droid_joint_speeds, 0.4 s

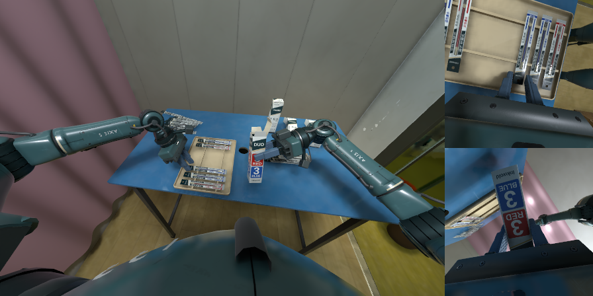R joints 49 35 -48 84 -56 77 128, 454 -51 123, -28 91 -32, -92 -15 37, 42. L joints 70 56 -82 102 -84 68 -49, 452 189 31, -1 -41 -91, -100 1 0, 26. Torso joints 339. Base. Camera 110 12 471, 71 10 -70, 14 -99 0

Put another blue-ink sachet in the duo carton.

[0.00, 0.00, 0.00, 0.00, 0.00, 0.00, 0.00, 0.63, -0.03, -0.01, -0.01, -0.01, -0.02, -0.03, -0.02, 0.77, 0.000, 0.000, 0.000, 0.000]
